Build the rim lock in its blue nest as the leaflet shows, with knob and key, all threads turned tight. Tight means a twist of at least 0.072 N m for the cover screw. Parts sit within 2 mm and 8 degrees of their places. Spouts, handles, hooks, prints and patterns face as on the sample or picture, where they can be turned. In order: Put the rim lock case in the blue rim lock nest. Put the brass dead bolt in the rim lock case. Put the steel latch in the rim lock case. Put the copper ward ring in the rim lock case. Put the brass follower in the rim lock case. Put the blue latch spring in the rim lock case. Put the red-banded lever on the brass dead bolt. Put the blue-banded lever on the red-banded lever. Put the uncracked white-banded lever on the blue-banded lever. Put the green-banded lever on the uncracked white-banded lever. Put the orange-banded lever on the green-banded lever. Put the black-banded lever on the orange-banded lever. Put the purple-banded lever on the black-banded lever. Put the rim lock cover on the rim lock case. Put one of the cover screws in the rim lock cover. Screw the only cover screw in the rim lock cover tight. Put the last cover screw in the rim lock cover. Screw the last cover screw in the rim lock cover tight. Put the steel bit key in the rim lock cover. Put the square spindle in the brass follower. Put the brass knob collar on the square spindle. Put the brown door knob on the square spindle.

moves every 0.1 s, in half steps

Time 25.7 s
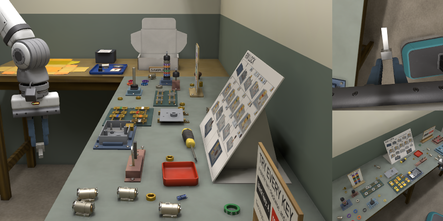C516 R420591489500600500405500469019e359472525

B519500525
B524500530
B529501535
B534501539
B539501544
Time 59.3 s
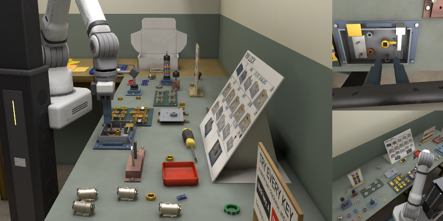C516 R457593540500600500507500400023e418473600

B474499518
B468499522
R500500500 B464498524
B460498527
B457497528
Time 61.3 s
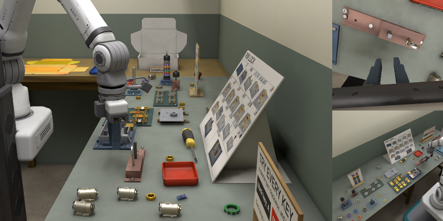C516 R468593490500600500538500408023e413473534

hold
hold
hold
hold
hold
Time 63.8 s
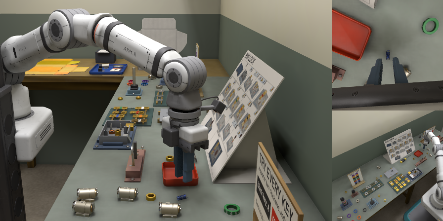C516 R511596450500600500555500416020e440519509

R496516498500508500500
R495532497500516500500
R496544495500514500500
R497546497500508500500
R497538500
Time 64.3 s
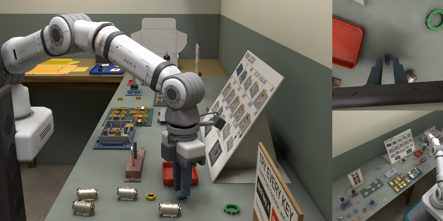C516 R510605450500600500547500412020e441522508

R498522501
R501508502
hold
R500500500
R500500500500500500480
hold
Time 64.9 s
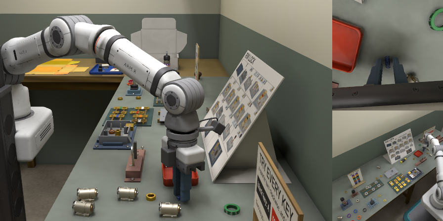C516 R510607450500600500547500412020e441523507

hold
hold
hold
hold
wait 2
R498480501
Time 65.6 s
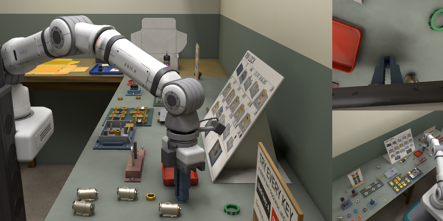C516 R510607450500600500547500412009e441523507

R498458507
R492438535500506500500
R486432571500510500500
R479446604500514500500
R476470623500516500500
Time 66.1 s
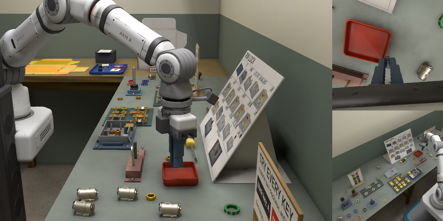C516 R507593463501600500541499409009e437504516

R470490628501518502500
R463496628501518502500
R453498626501518502500
R445500622500518500500
R431500615500518500500
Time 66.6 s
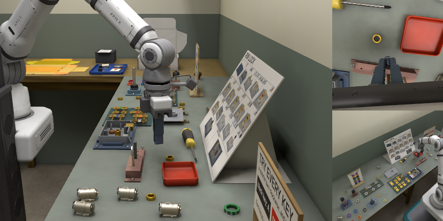C516 R496592496500600499525499403009e428482535

R421498608501518502500
R409498597503518500500
R400500589503518500500
R395500583501518502500
R394502576501518502500
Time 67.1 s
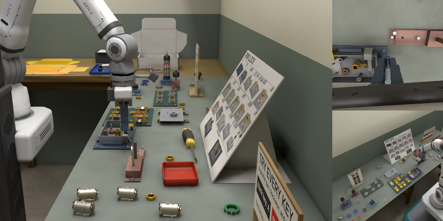C516 R469592523501600499507499400009e411467549

R405508567501516502500
R422514553501512502500
R452520533501508502500
R477522516
R492516506
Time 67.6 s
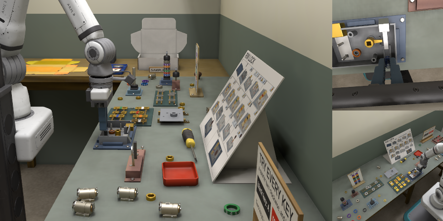C516 R454596533500600500499500400009e403463555

hold
hold
hold
R504502499
R509504498
R506508498
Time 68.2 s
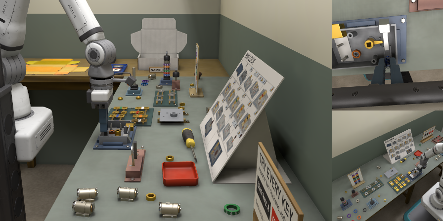C516 R455597533500600500499500400009e404463554

R502514499
R500518500
R503522500
R500524500
R500524500
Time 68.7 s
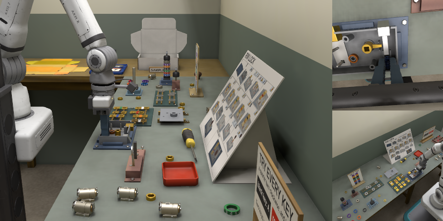C516 R456602533500600500499500400009e409465552

R500518500
R500514500
hold
hold
R500504500
R501500502500500500510
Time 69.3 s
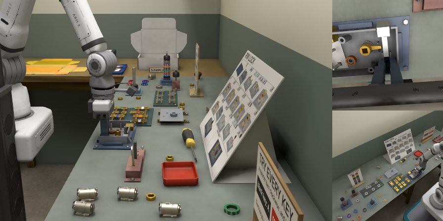C516 R455604533500600500499500400009e410466551

R501500502500500500503
hold
hold
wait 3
R500494500
R500488500500500500488
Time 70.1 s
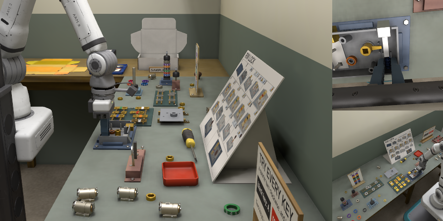C516 R456604533500600500499500400012e410466552

R500488500
hold
hold
hold
hold
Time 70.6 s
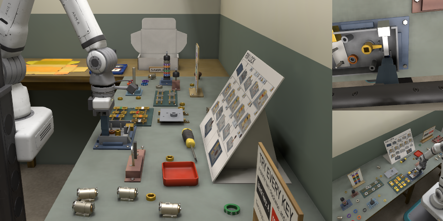C516 R456603533500600500499500400000e409465552

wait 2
R500502500
R500504500
R500508500
R500510500
R500514500
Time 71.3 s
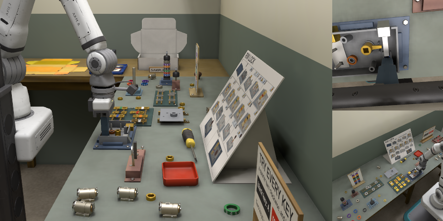C516 R456603533500600500499500400000e410466552

hold
hold
R500494500
R501474504
R506454523
R515446550500500500536
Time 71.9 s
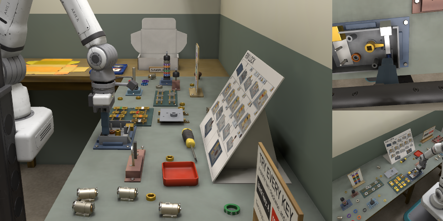C516 R456599535500600500499500400000e406464554

R530460584500502500500
R538478611500504500500
R540492622500504500500
R540498625500504500500
R540500625500504500500
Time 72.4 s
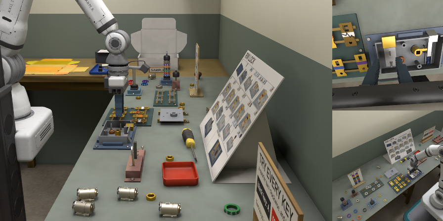C516 R464593560500600499497499400031e405462567

R541500627502504499500
R541500627503506500500
R540502622
R536506608502504499500
R529510590
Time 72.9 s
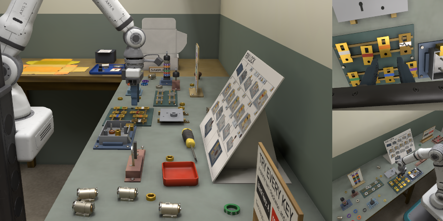C516 R475593595500600499492499400036e413466580

R519516562502502499500
R513518536
R507512515
hold
R500500500
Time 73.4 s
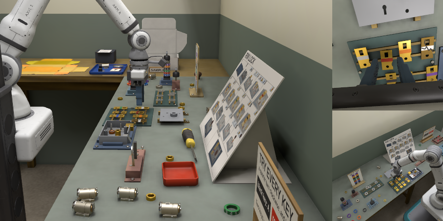C516 R478596604500600500491500400036e417469584

hold
R500502500500500500497
R498512501
R497526505501500502500
R497536505
R498538501
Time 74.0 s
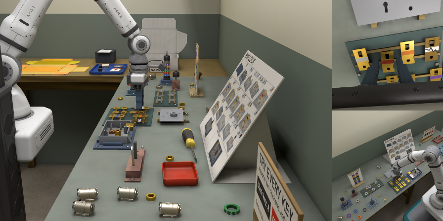C516 R477600605500600500491500400033e420471585

R500528500
R500518500
R500508500
R500504500
hold
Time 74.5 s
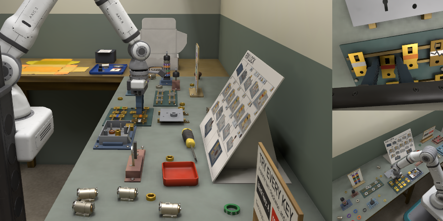C516 R477605605500600500491500400033e423473586

R500502500500500500467
hold
hold
hold
hold
hold
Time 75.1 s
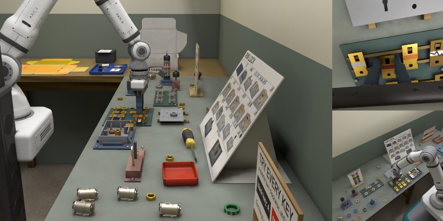C516 R477605605500600500491500400027e423473586

R499482498
R497462493
R487446462500498500500
R478446425500496500500
R470460396500494500500
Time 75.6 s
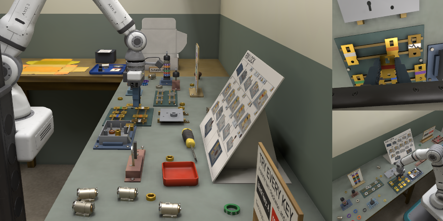C516 R474595594500600501493501400027e415467580

R463480381498494501500
R462494377498494501500
R463500378498494501500
R467506390497494500500
R474514411497496500500
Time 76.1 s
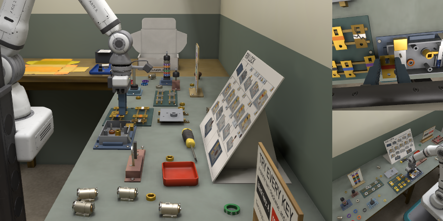C516 R466593566500600501498501400027e406463567

R483520444
R493524472500498500500
R498518491
hold
hold
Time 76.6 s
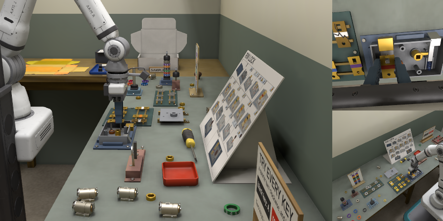C516 R464598558500600500500500400027e409464564

hold
R501500502498500501500
R501502502498502501500
R501508502
R500512500
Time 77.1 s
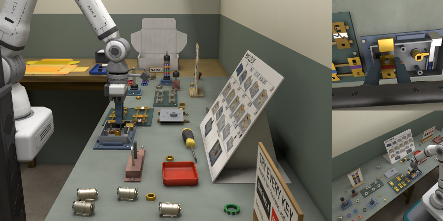C516 R464599558500600500499500400027e410464564

R500516500
R500520500
R500522500
R500522500
R500518500
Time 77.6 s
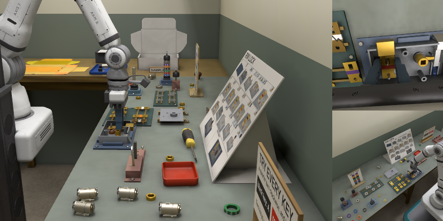C516 R464604558499600500499500400027e414467564

R500510500
hold
hold
R500500500
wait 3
R500500500500500500510
R500500500500500500505
hold
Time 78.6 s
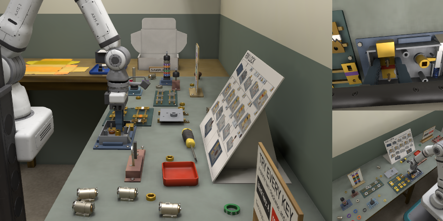C516 R464605558500600500499500400032e415467563

hold
hold
hold
R500484500
R500468500
R498452510
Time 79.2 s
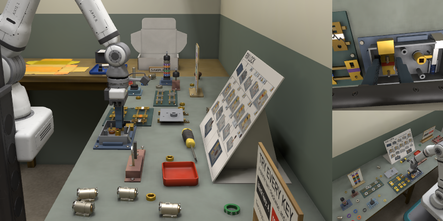C516 R464601558500600500499500400032e412466564

R497446528500500500504
R495456563
R492472594
R490488608
R489498607
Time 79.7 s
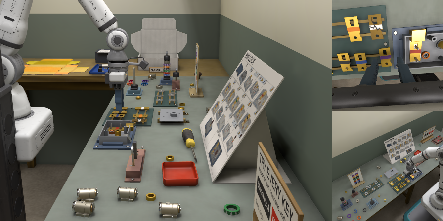C516 R462593576500600499499499400036e403462571

R490506593
R494510575
R496514549
R497516528
R499510511
